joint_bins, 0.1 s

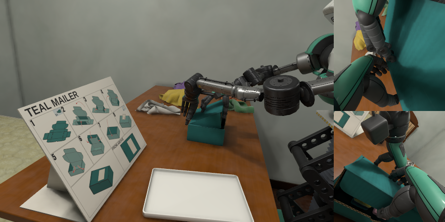R joints 67 29 -76 112 18 -88 77, 515 -9 101, 18 0 -98, 98 -2 18, 82, tips 14 -1 125, 21 96 126, 4 96 125, -12 92 122, -28 93 108. L joints 77 18 -72 57 94 -59 -65, 622 6 59, 19 1 -98, -1 100 0, 63, tips 15 -8 124, 21 -86 125, 4 -86 125, -13 -86 122, -28 -88 109. Torso joints 235. Base. Camera 478 1004 434, 23 -92 -32, -96 -26 5

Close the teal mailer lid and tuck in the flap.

128 128 130 126 133 128 126 177 128 128 128 128 128 128 128 128 128 128 128 128 128 128 128 128 128 128 128 128 128 128 165 128 128 128 128 128 128 128 128 128 128 128 128 128 128 128 128 128 128 128
